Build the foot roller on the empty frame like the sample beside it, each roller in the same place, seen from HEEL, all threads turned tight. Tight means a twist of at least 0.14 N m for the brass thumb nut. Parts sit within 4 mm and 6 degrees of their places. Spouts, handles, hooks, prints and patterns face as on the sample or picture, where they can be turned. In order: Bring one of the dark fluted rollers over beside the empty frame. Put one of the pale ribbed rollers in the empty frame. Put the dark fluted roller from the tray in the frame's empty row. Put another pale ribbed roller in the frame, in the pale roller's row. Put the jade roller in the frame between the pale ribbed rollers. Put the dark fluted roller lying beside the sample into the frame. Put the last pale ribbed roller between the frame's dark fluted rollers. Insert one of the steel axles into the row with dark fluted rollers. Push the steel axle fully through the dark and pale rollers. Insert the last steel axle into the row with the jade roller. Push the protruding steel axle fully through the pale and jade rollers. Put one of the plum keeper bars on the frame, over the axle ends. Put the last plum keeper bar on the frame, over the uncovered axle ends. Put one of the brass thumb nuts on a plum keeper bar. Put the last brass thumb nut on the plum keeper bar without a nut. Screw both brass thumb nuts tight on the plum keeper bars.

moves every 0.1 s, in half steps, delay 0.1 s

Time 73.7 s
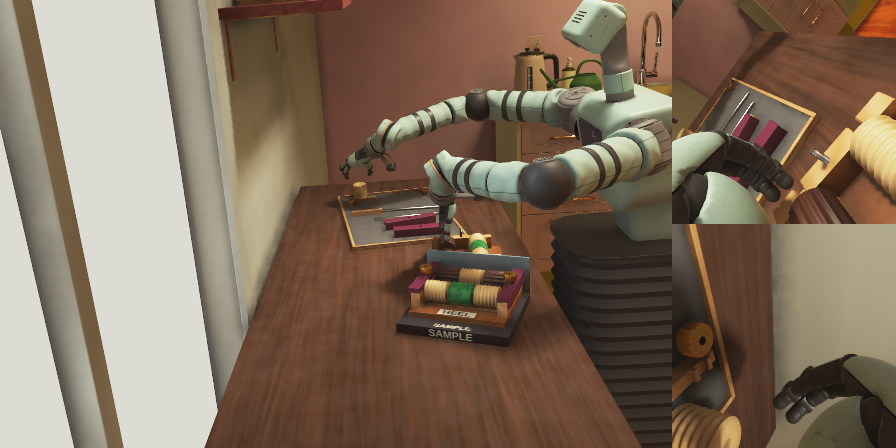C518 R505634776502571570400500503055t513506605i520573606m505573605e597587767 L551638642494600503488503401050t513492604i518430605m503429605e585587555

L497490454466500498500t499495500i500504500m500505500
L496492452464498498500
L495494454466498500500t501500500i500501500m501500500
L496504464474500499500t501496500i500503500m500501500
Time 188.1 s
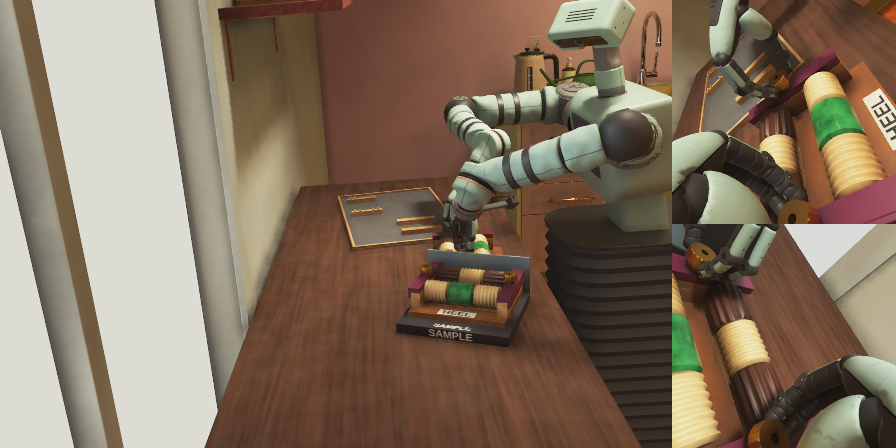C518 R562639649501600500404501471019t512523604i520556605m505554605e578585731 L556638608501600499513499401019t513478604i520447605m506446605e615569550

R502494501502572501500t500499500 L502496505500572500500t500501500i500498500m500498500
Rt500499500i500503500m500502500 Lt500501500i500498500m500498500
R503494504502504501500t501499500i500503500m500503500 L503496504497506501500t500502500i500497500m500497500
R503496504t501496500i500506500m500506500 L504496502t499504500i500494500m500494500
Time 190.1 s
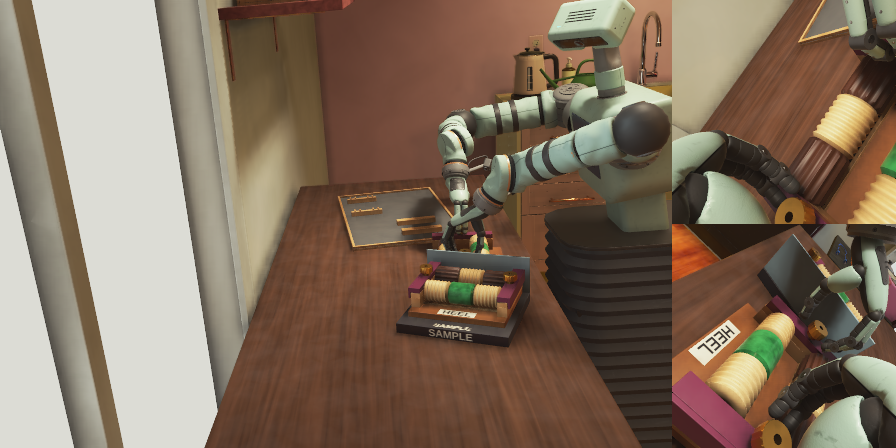C518 R562638649500600501489501401036t513515604i520563605m505564605e579597743 L556639608501600500596499472036t513485604i520437605m506437605e622566548

R502498501497386501500t500504500i500496500m500496500 L499496502499386502500t500495500i500506500m500505500
R504496502497394501500t500504500i500496500m500496500 L501496503499394502500t500496500i500506500m500505500e407482564
R504496500500436500500 L502496501497436501500t500496500i500506500m500505500
R504496500500488500500t500504500i500496500m500496500 L504494502496486500500t500496500i500506500m499500500
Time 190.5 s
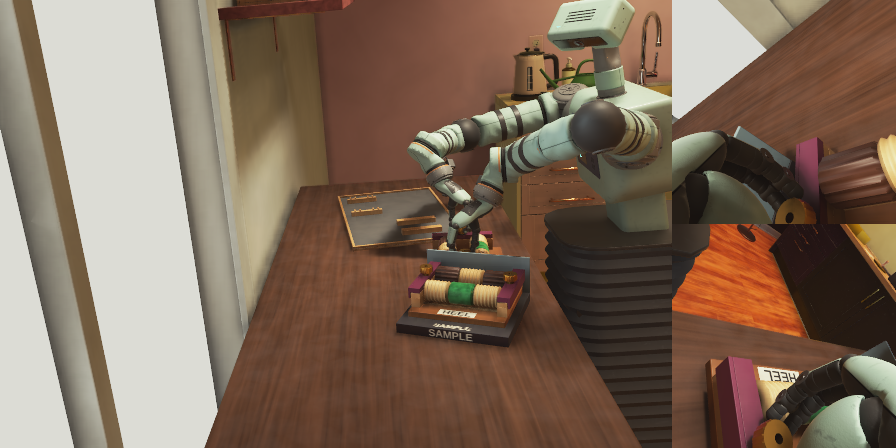C518 R561639649500600500565500424027t513520604i520559605m505559605e579600729 L556639608500600502586499551024t513479605i520443605m506442605e605564557

R505496503502544501500t500504500i500501500m500501500 L505496503498544499500t499500500i500506500m500499500
R504496505502590501500t500504500 L505498503501590498500t500496499i499503499m500503499
R503496504501610503500t501504499i499498500m500498500 L504498502500610500500t500491498i498505498m500507498
R503496504499612502500t501508498i499494499m500494499 L504498502500612500500t501485496i498508497m500509497
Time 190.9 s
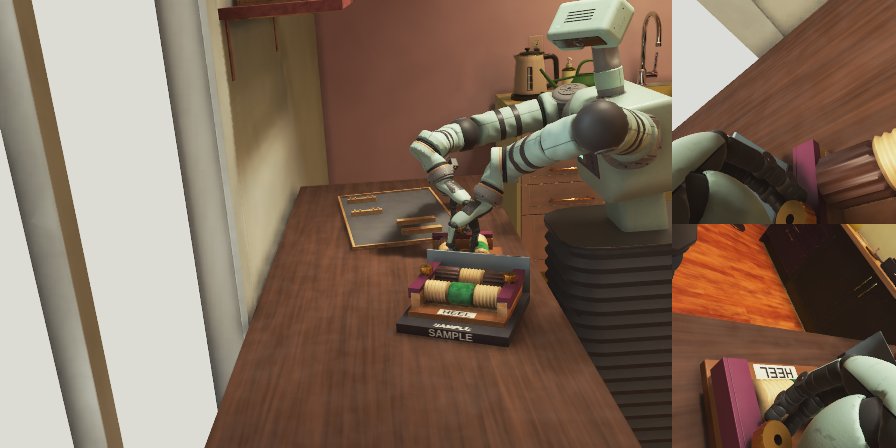C518 R562639649500600501543501410023t512523605i520558605m505559605e579600735 L556638608501600501596499527021t513479605i521446606m505443606e611565553

R504496502497600501500t502512496i499491498m500491497 L504496502500602500500t501485496
R503496504497586501500 L502496501502588501500
R503496504497580501500t502513496i499492498m499491497 L502496501502582501500
R501496503498580499500 L500496500502580501500
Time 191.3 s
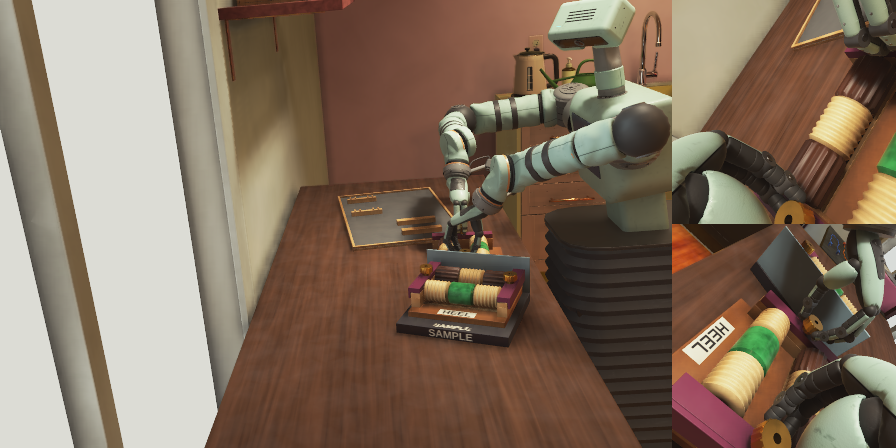C518 R562639649500600501468501405020t513525604i521557605m506557605e579593744 L556639608501600500588499453018t513477604i520447605m506444605e623566547

R501496503500580500500 L499496502502578501500
R503496504500584500500m500493498 L499496502502584501500
R503496504500598500500 L499496502502598501500
R502496501500610500500t500508498i499495499m500496499 L498496504502610501500t501491498i499505499m499505499
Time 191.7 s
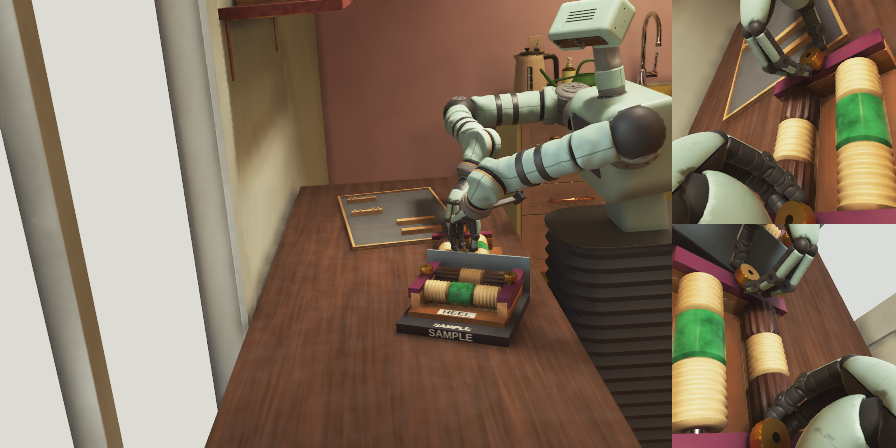C518 R562639650500600500419501442019t514525604i521557605m505555605e578586738 L557639608501600499544499410018t513477605i521447605m506444605e620568548

R502496501500612500500t500501500i500499500m500499500 L500496504502614501500t500499500i500501500m500501500
R501496503501594503500t500499500i500501500m500501500 L500494504502596501500t500501500i500499500m500499500
R501496503501552503500t500499500i500502500m500502500 L500494504500552500500t499501500i500498500m501498500
R503496504500516500500t500499500i500503500m500503500 Lt499501500i500498500m500497500
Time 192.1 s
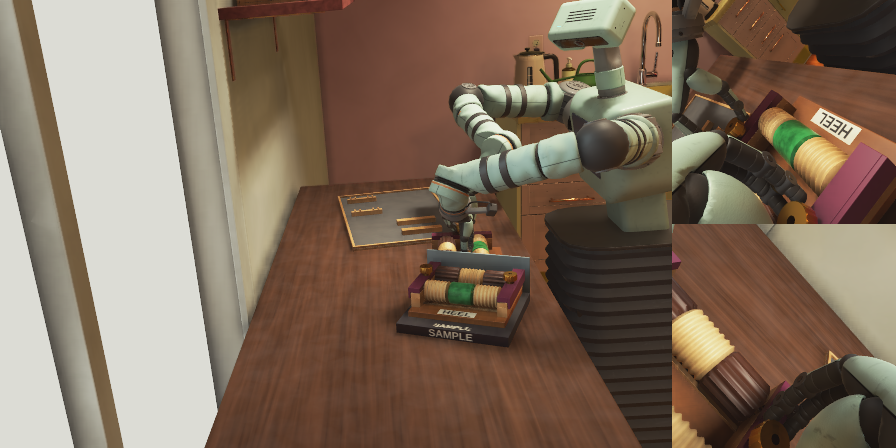C518 R561639649500600500401500517022t513522604i521557605m505556605e580575718 L556638608500600500466500406021t514479605i521446606m505444606e606573554

Rt501499500i500504500m500503500 Lt499502500i500497500m500497500
Rt501495500i500506500m500506500 L501496503500500500500t499506500i500491500m500493500
Rt500493500 Lt498507499
Rt499495500i499503500m500504500 Lt499505499
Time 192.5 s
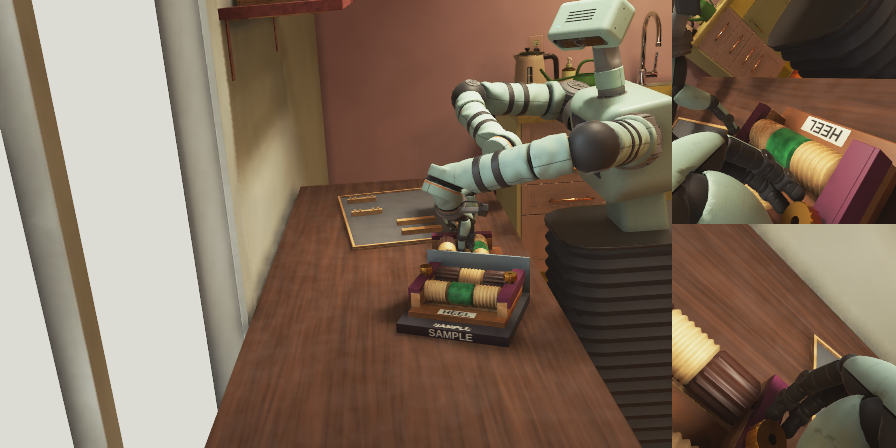C518 R561638650500600500403500524028t514520605i521561605m505559605e581573716 L556638608500600500460500408028t514482605i521442606m506440606e605573554

Lt499501500
R504496500500482500500 L504498502500482500500t500499500i499499500
R503498499498438499500 L502498501498438499500e538482479
R503498499499402497500 L502496501498402499500
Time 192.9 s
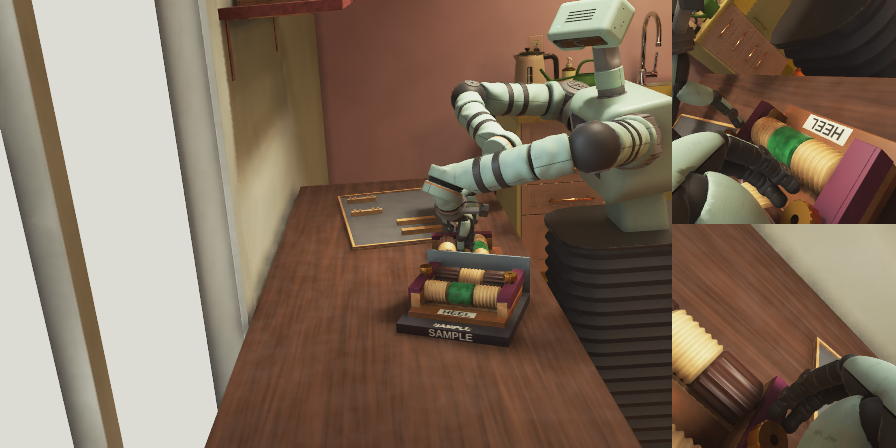C518 R562638649500600501402500518036t513515605i520564605m505563605e580574717 L556638608500600500466500406037t513486605i521436606m506436606e606573554

R502496501498388499500 L502496501499388502500
R502498501497390501500 L503496499499390502500
R500498500499402502500 L502496501502404501500
R500496500499414502500 L502496501502416501500
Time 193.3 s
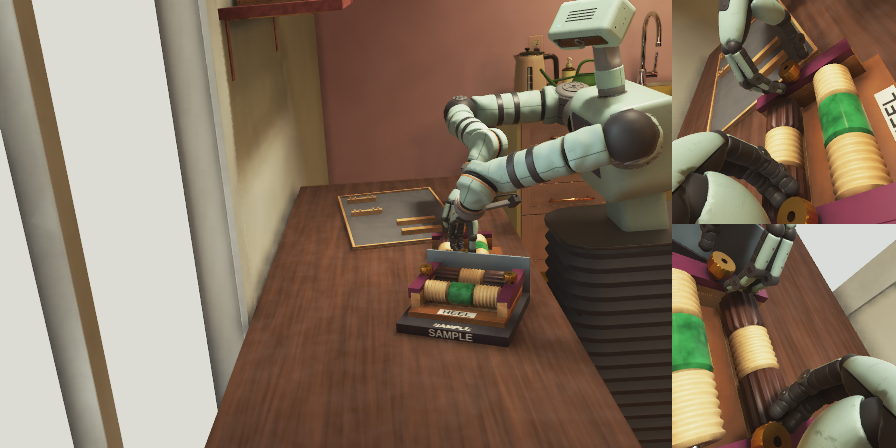C518 R562639649501600501418501443036t513515605i520564605m505563605e578588737 L556639608501600499543498410037t513486605i520436606m506436606e619568548

R500496500498418499500 L502498501500420500500
R501498503498420499500 L503496504499420502500
R501498503498420499500t500503500i500499500m500499500 L501496503499418502500t500499500i500503500m499502500
R501496503500408500500t500506500i500495500m500495500 L501496503501408503500t500495500i500506500m499506500
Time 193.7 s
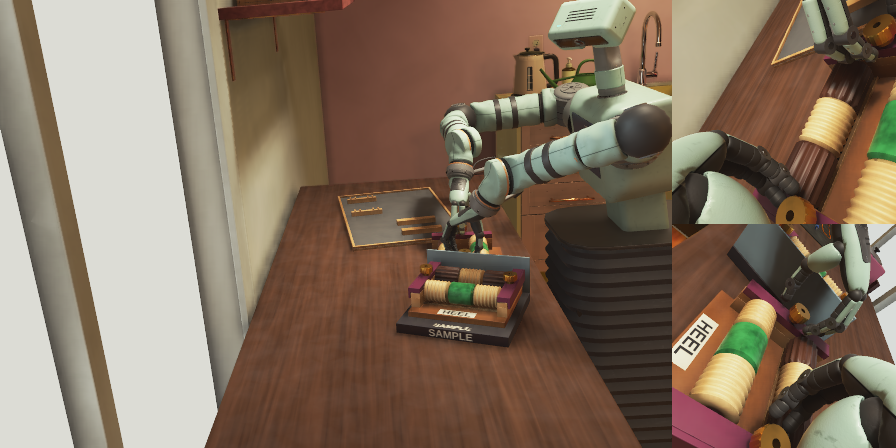C518 R561639649500600501468501405036t513515605i520564605m505563605e579593743 L556639608502600500588498452037t513486605i520436606m506436606e623566547

R501496503500394500500t500506500 L501496503501394503500i500506500e437496530
R502496501498388499500t500505500i500495500m500495500 L499494502499386502500t500495500i500507500m500506500
R502498501498388499500t500505500i500495500m500495500 L497494501498386499500t500496500i500507500m500506500
R504496500497422501500t500504500i500495500m500495500 L499496502497422501500t500496500i500507500m500506500
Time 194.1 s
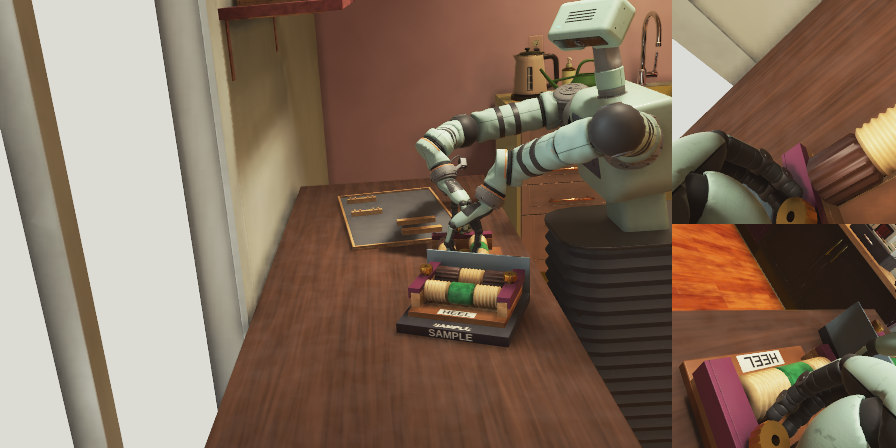C518 R561639649500600501543501410026t513520605i520559605m505559605e579599734 L556639608500600501596499527027t513481605i520442606m505442606e611566553

R506496501499470502500t500504500i500497500m500495500 L504496502t500495500i500507500m500506500
R506496501502528501500t500499500i500501500m500495500 L506496501498528499500t500500499m500501500
R505496503502580501500t500504499i500497499m500499499 L505496503501578498500t500495499i499504498m500503498
R504496505502606501500t501511497i499495498m500497498 L507498504500604500500t500489497i499507497m500506497
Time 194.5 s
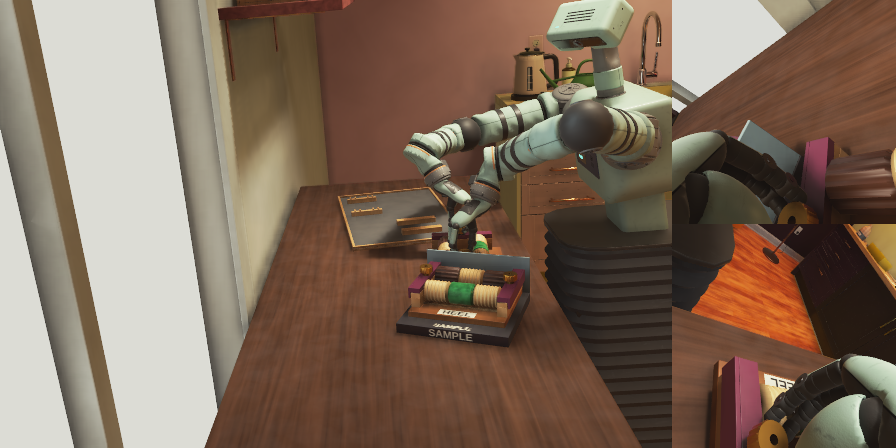C518 R561639649500600500564500423022t513521605i520557606m505554606e579599728 L555638608500600500587500550021t513480605i520447607m505445606e605565557

R504498505500612500500t502517495i499492498m500495497 L508498502500614500500t501484496i498509496m500509496
R505496503497604501500t503517495 L506496501500606500500m500508497
R504494502497590501500m500494498 L502496501502592501500e533490488
R504496502500582500500t503515496i499492498e499470502 L500496500502586501500
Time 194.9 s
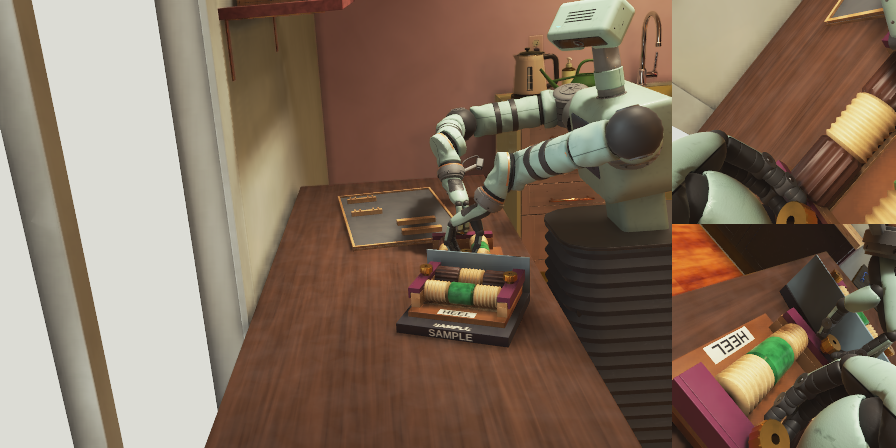C518 R561639649500600501489501401019t512523604i520556605m505554605e579594743 L556639608501600499596498473019t513479604i520448605m505446605e621567547

R504496502500582500500 L500496500502582501500
R502496501499582502500 L498496499502580501500
R503496499499584502500 L497496501502584501500e473520504
R503496499500596500500 L497494501502596501500
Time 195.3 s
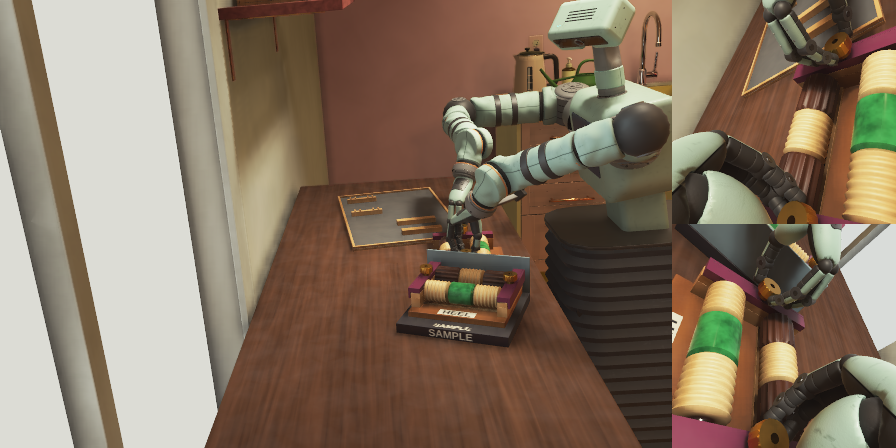C518 R562639649501600500432501427019t512523604i520556605m505554605e579587741 L557639608502600499561498421019t514479604i520448605m505446605e622566547

R502496501502608501500t502511497i499494498m500496498 L499494502502610501500t499490497i499506498m500505498
R502496501502612501500t501503500i500498500m500499500 L498494504504614502500t500497500i500502500m500501500
R502496501502602501500t500499500i500501500m500501500 L498494504504604500500t500501500i500499500m500499500
R501494503501562503500i500502500m500502500 L500494504502562501500t500501500i500498500m500498500
